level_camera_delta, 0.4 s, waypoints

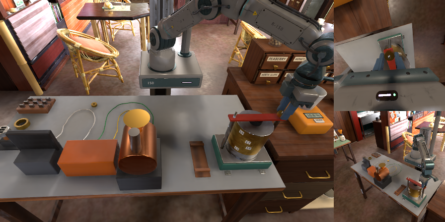R 406 413 441, 0 100 1, -13 1 -99, 29. Base. Camera 659, 2 69 72, 100 -3 0

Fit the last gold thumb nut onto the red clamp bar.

R500497500499501500513 B500500500
